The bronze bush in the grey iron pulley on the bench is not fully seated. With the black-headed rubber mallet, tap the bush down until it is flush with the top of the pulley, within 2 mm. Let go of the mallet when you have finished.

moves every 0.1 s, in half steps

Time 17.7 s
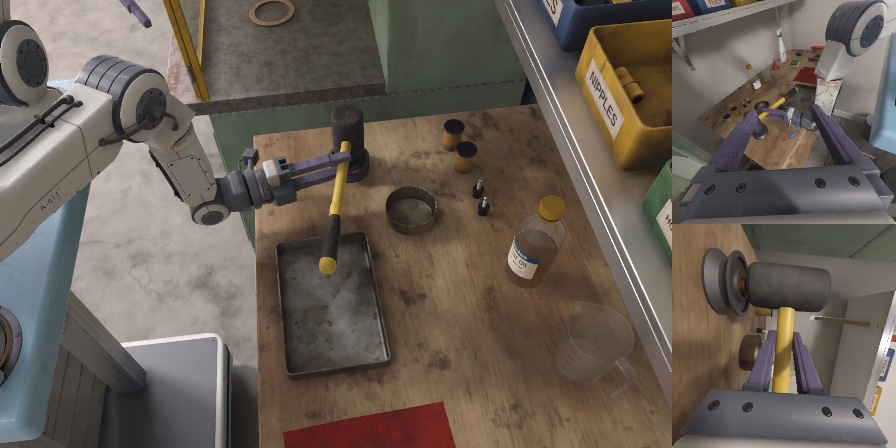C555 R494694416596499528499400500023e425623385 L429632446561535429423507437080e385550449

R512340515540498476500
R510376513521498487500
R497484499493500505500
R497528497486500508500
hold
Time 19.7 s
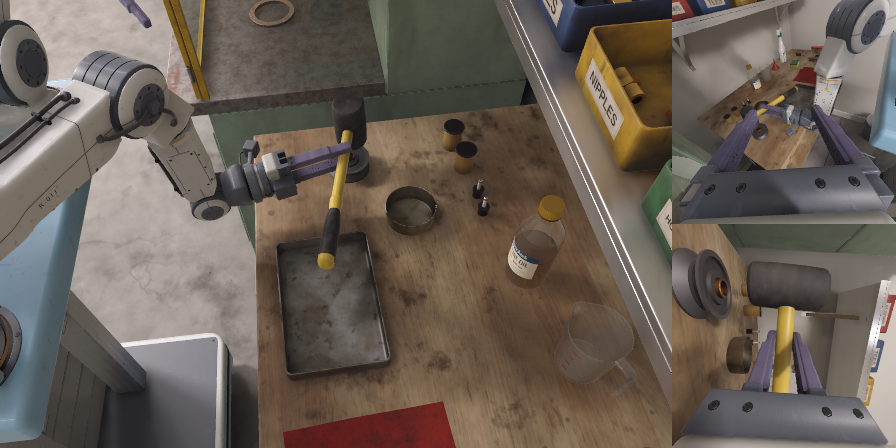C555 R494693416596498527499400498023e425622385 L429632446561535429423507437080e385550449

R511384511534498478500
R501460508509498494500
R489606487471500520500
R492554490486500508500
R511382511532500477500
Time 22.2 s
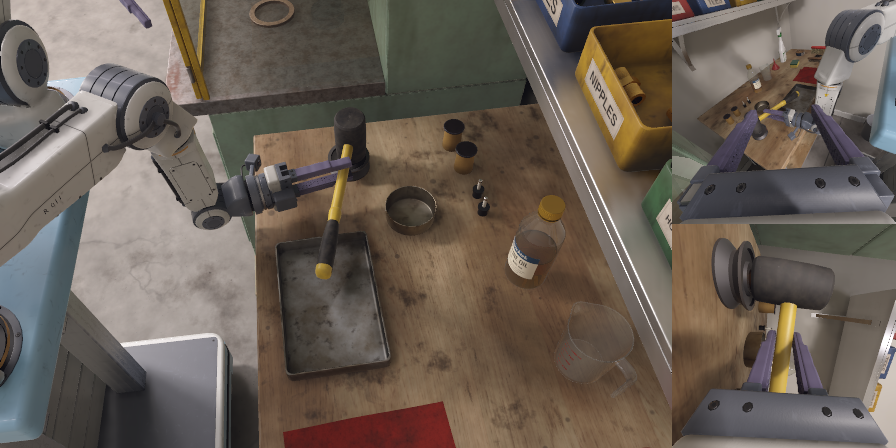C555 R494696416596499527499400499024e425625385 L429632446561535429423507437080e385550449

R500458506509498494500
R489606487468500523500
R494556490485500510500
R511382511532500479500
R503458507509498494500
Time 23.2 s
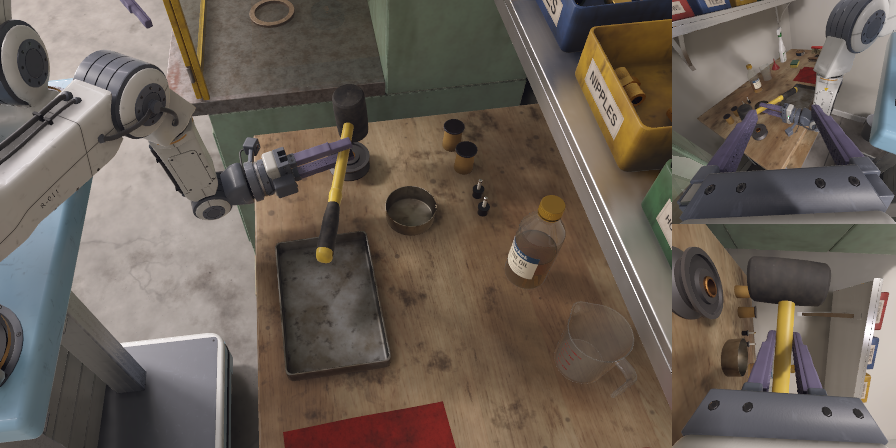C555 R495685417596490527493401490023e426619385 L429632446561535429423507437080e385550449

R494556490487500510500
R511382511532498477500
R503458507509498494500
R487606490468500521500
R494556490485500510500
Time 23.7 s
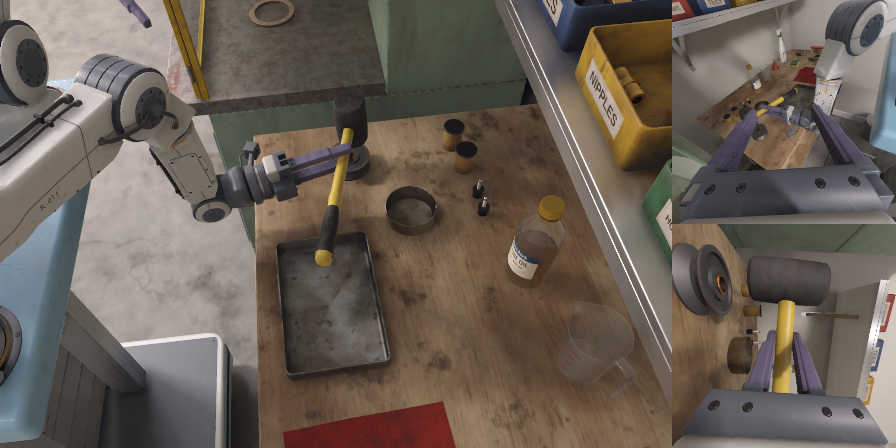C555 R494693416596498527498400498023e425623385 L429632446561535429423507437080e385550449

R511364513535498475500
R511344517532498479500
R505428507506500498500
R498518494485500510500
R499524496488500507500
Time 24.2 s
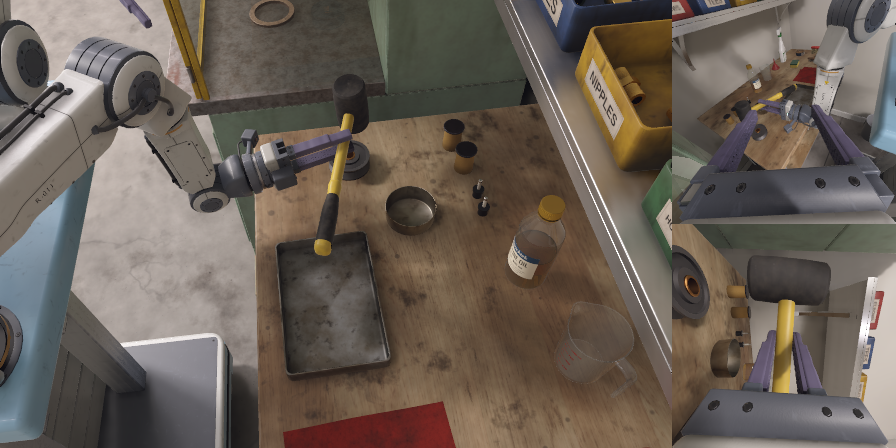C555 R495680417596490527493401489023e426614385 L429632446561535429423507437080e385550449

hold
hold
hold
R500456506519500488500
R498448507528500483500
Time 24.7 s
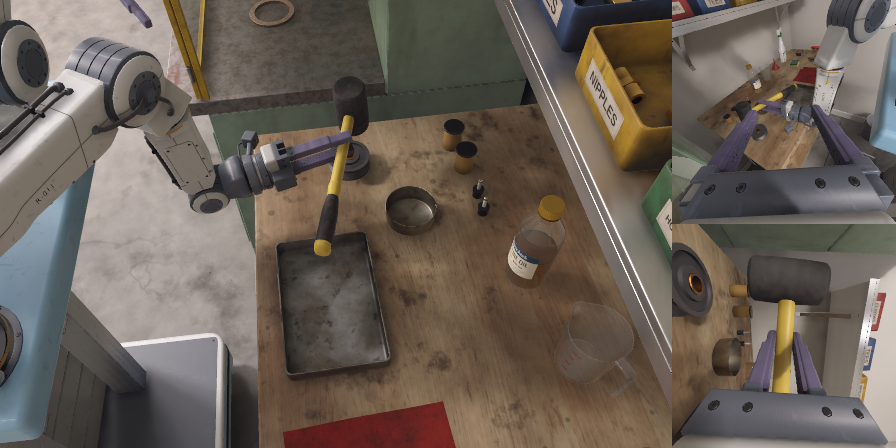C555 R495678417596489527492401488023e426615385 L429632446561535429423507437080e385550448

R486578493492502507500
R477708475451502534500
R489590487479500513500
R506392510530498477500
R500458506509498494500
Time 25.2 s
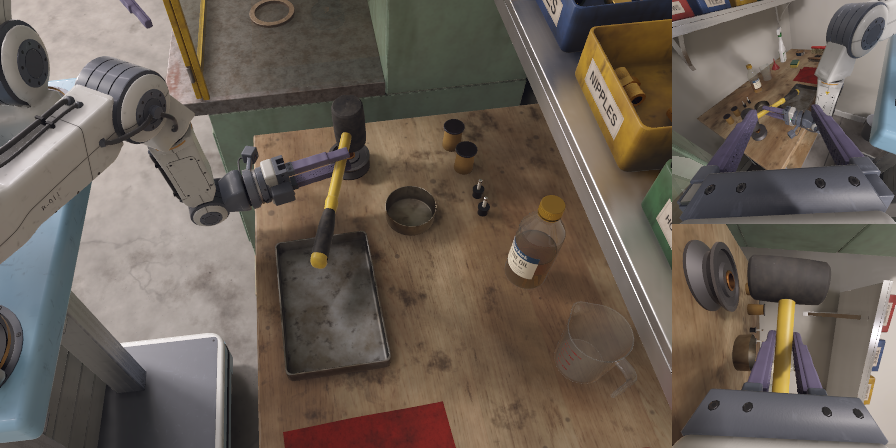C555 R494685417596490527493401490023e425622385 L429632446561535429423507437080e385550448

R490606487470500523500
R494556490487500510500
R509384512534500476500
R501456508509498494500
R488604485471500520500
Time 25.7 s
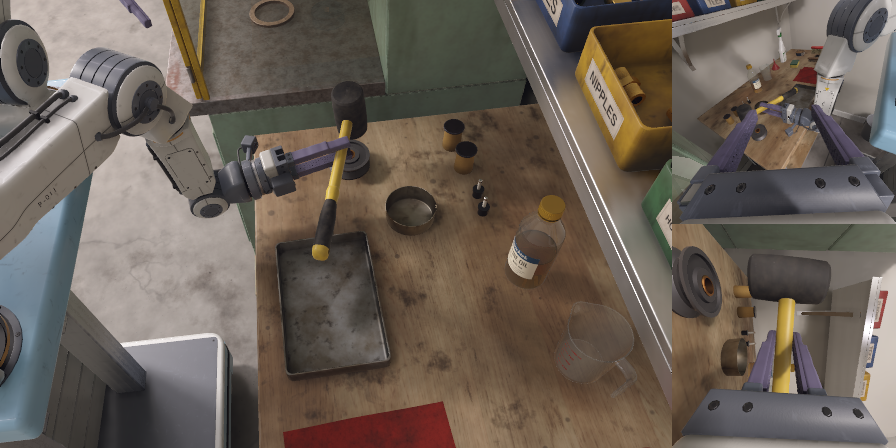C555 R494688417596494526496400493023e425619385 L429632446561535429423507437080e385550449

R494556490486500508500
R509384512532500477500
R503456507509498494500
R490606485472500522500
R494556490487500510500
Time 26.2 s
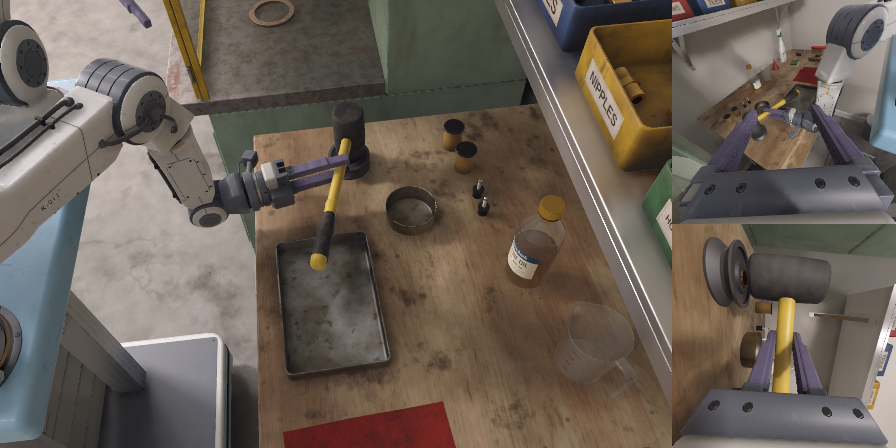C555 R493696415597499526499400500023e425623385 L429632446561535429423507437080e385550449

R509384512534500476500
R503456507509498494500
R490606487471500520500
R494556490486500508500
R507384512532500477500
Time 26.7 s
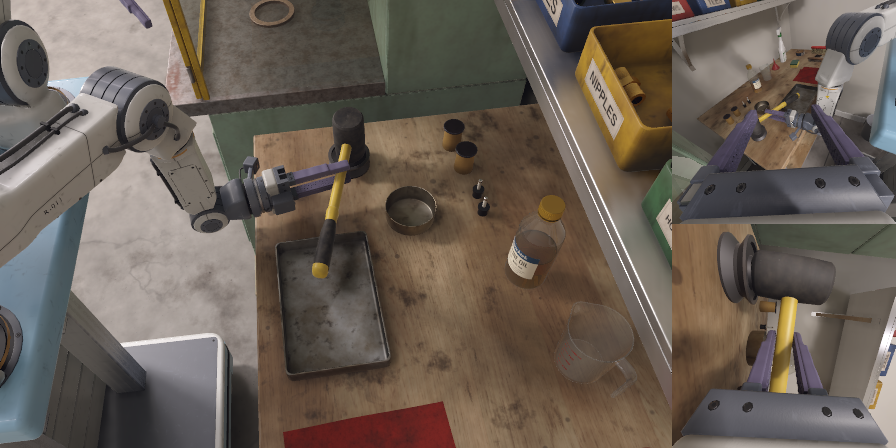C555 R493695415596497526498400497023e425626385 L429632446561535429423507437080e385550449

R501456508509498496500
R488608485468500523500
R496558489485500510500
R511366513535500475500
R513344521532498479500
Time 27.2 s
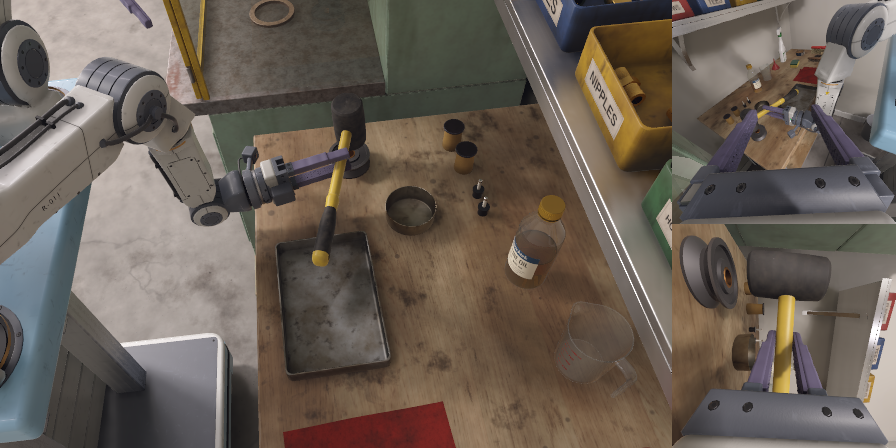C555 R494683417596488526491401488023e425622385 L430632446561535429423507437080e385550448

R505430507506498498500
R496520495485500510500
R497526497488500507500
hold
hold
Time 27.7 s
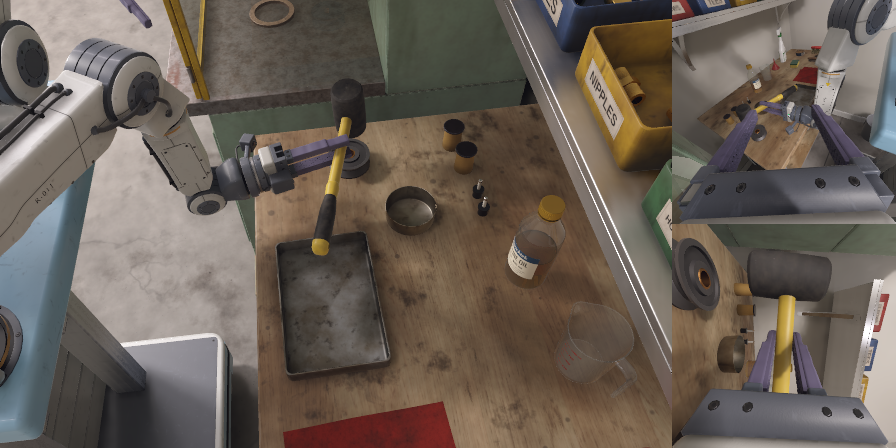C555 R494682417596493527495400493023e425615385 L429632446561535429423507437080e385550448

hold
R501492497503508503500
R502488493504516509500
R503482481507530517500
R503478469510542524500
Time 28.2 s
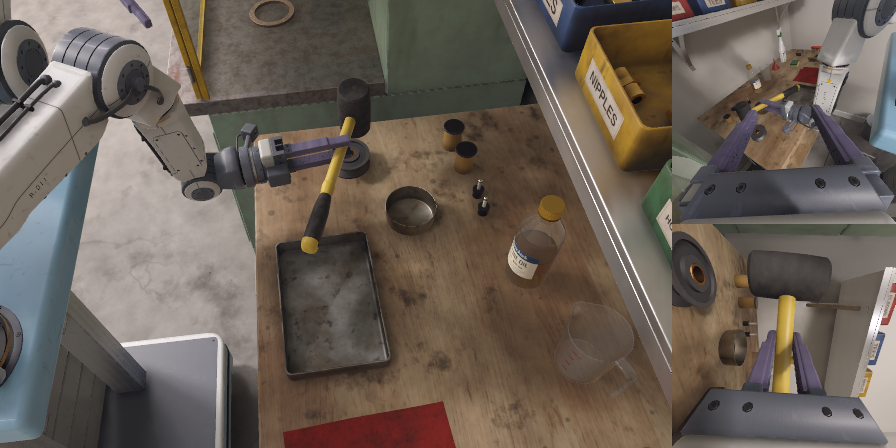C555 R495681415599500515501400492023e423612386 L429632446561535429423507437080e385550448

R502474452515552526500
R502474439518556529500
R502476424522558528500
R504476412525560526500
R504478402527562526500
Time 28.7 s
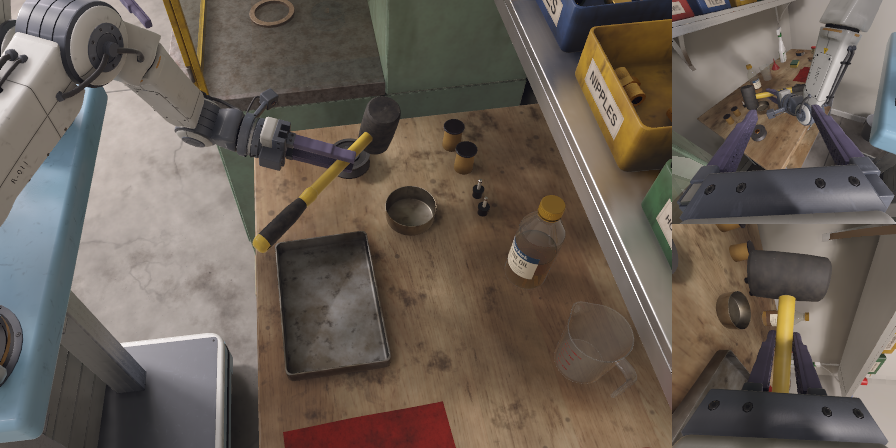C555 R496676399594523473516405474023e420598384 L429632446561535429423507437080e385550449

R508480396530562522500
R511484390533564519500
R513488385534564517500
R518492381537566513500
R520496382539566511500
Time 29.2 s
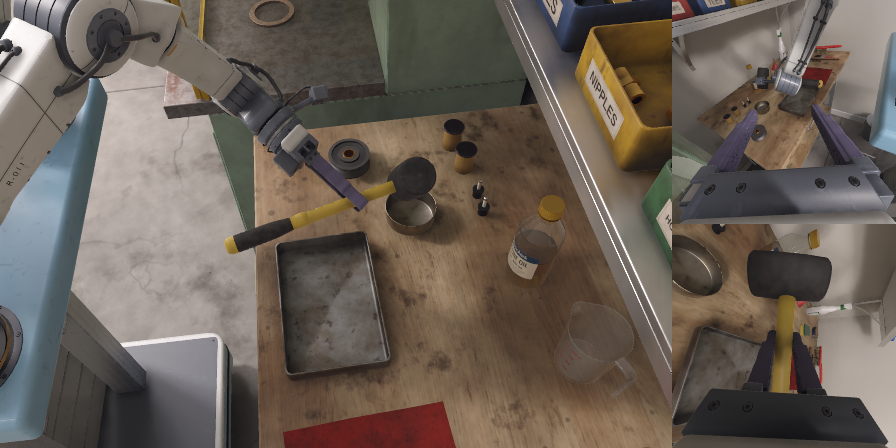C555 R499673374566547442509418444023e428587375 L429632446561535429423507437080e385550449

R525500383541568505500
R531506387541570501500
R536512389543572496500
R542520395543574489500
R548528404543576483500
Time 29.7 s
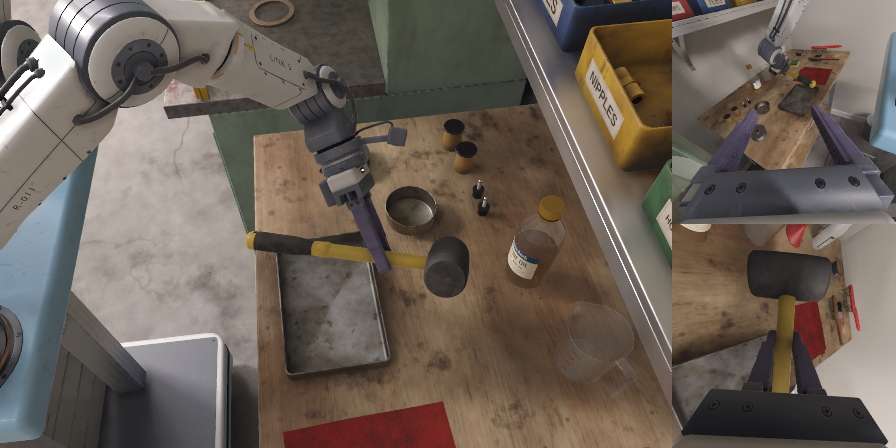C555 R506676350530569434472440425023e443583360 L429632446561535429423507437080e385550449

R553536410541578478500
R559546421538580472500
R563554432536582466500
R569566445533584459500
R570578455529586454500
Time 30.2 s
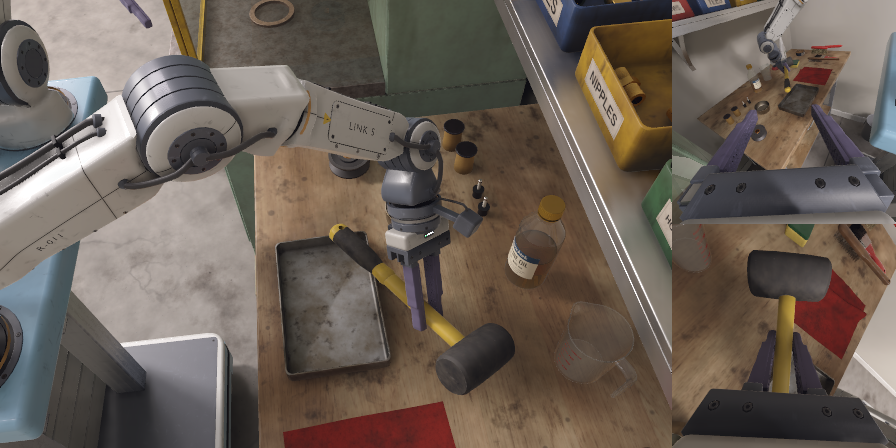C555 R520689335509583445419474448023e457594346 L429632446561535429423507437080e385550449

R569596467522584453500
R562606478517576455500
R547600488509552468500
R531580492503528481500
R517554495
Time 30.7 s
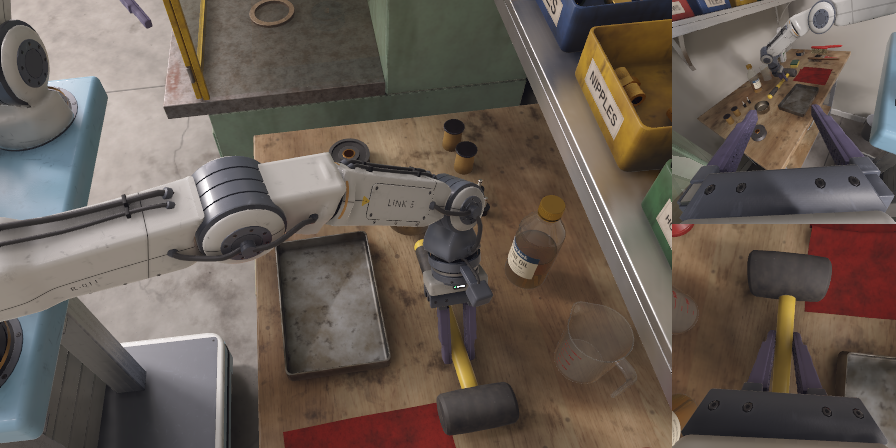C555 R530708330506587451401499486023e464621340 L429632446561535429423507437080e385550448

R509534496
R504516499
hold
hold
hold
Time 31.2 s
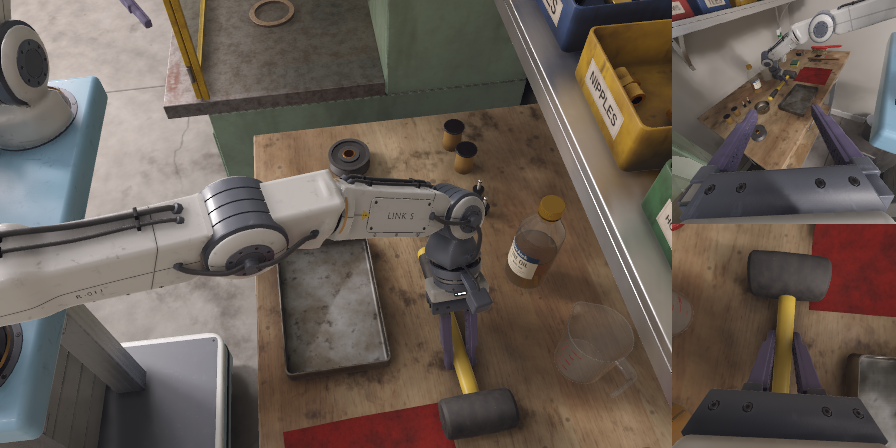C555 R532713330507586450401500487023e463629339 L429632446561535429423507437080e385550449

R500502500501500502521
hold
hold
hold
R499498503
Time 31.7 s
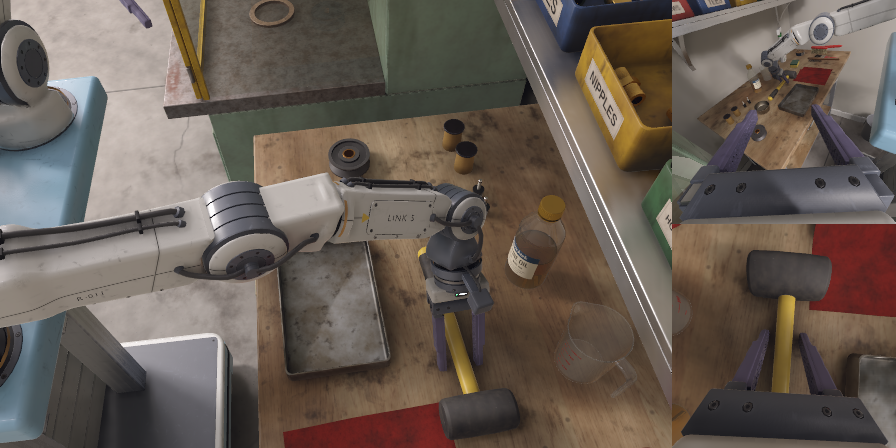C555 R532713330506587450401500487044e463631339 L429632446561535429423507437080e385550449

R499484509
R497464519
R488436530
R479414540500500500536
R469398540
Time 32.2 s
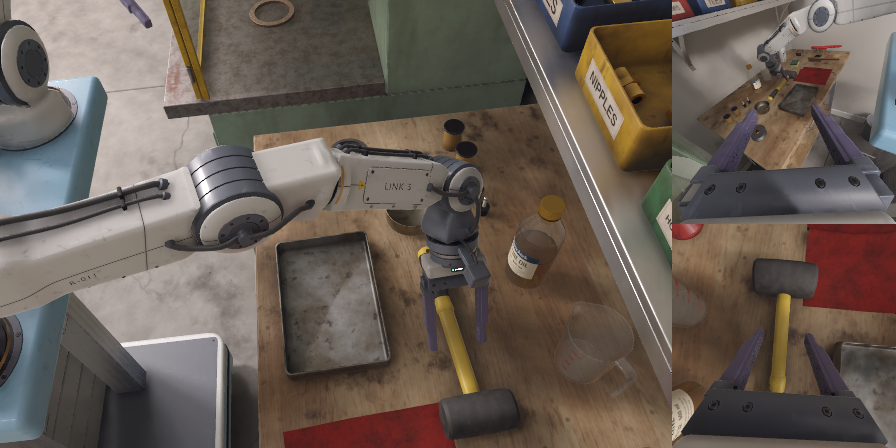C555 R529701336506587450401500487076e463620342 L429632446561535429423507437080e385550449

R463396536
R463412525
R468436517
R481464507
hold
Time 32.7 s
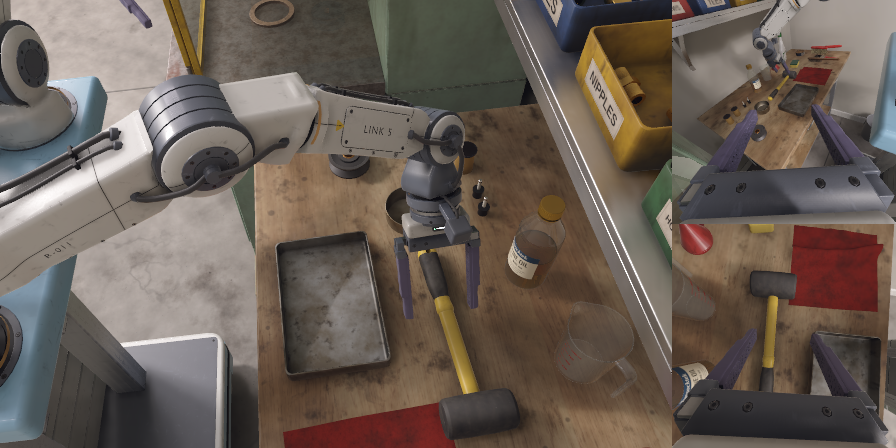C555 R523686340506587450401500487080e459599345 L429632446561535429423507437080e385550449

hold
R498500501
hold
hold
hold
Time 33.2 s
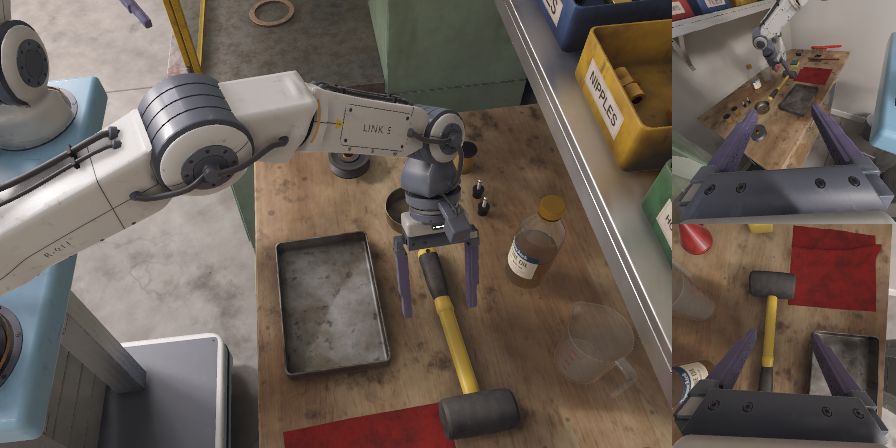C555 R523686340506587450401500487080e459598345 L429632446561535429423507437080e385550449

hold
hold
hold
hold
hold
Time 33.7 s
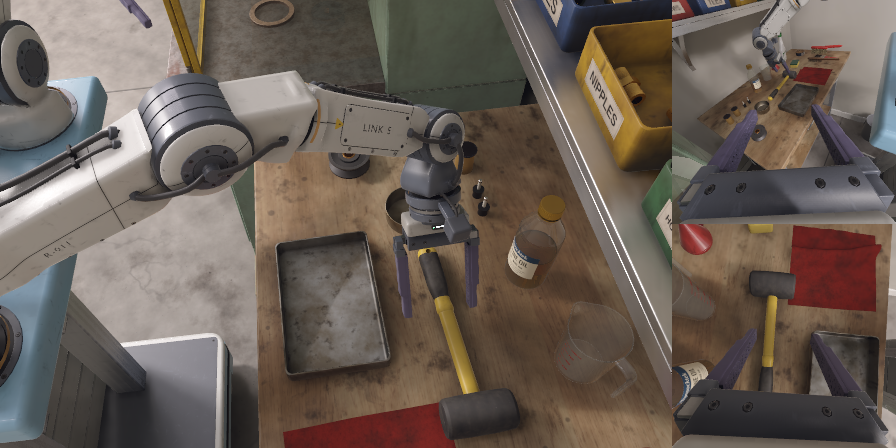C555 R523686340506587450401500487080e459598345 L429632446561535429423507437080e385550449

done
